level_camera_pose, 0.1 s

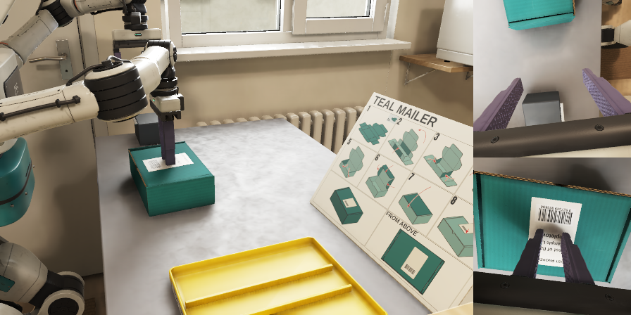R -172 411 967, 1 100 1, -38 0 92, 30. L -273 287 1180, 3 100 -9, -92 -1 -38, 99. Base. Camera 500, 0 39 92, 100 0 0
R457603492501600501462500592030 L432572545503600491408499462099 B500500500

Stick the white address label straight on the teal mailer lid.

R455602491500600500462500592030 L432572545503600492408500462099
